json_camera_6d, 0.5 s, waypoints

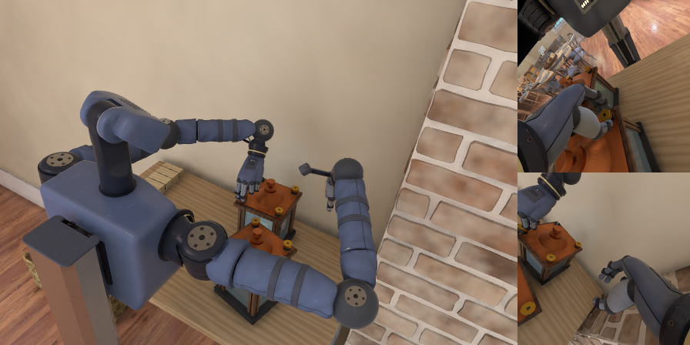R 204 80 1222, -6 76 65, 19 -63 75, 37, tips 15 21 125, 23 72 125, 6 73 125, -10 40 66, -21 39 59. L -49 75 1413, -8 82 56, 30 -52 80, 19, tips 16 -30 124, 25 -63 125, 6 -65 125, -10 -43 56, -22 -41 51. Base. Camera 1994, 7 -79 -61
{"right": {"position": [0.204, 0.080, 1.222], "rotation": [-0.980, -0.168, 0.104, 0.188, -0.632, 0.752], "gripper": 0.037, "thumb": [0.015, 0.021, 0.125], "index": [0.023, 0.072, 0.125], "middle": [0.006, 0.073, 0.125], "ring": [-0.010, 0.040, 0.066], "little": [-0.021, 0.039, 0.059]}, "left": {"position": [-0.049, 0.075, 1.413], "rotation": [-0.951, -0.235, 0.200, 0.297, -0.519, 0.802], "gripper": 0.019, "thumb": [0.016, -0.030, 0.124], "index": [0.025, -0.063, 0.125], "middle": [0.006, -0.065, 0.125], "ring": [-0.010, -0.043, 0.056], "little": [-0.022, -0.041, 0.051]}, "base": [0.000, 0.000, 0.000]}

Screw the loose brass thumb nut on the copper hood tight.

{"right": {"position": [0.204, 0.080, 1.222], "rotation": [-0.980, -0.169, 0.107, 0.191, -0.630, 0.753], "gripper": 0.037, "thumb": [0.015, 0.020, 0.125], "index": [0.023, 0.073, 0.125], "middle": [0.006, 0.073, 0.125], "ring": [-0.010, 0.041, 0.065], "little": [-0.021, 0.039, 0.059]}, "left": {"position": [-0.048, 0.075, 1.414], "rotation": [-0.894, 0.213, -0.393, -0.444, -0.527, 0.724], "gripper": 0.032, "thumb": [0.016, -0.023, 0.124], "index": [0.024, -0.072, 0.126], "middle": [0.007, -0.071, 0.125], "ring": [-0.010, -0.042, 0.058], "little": [-0.022, -0.040, 0.055]}, "base": [0.000, 0.000, 0.000]}
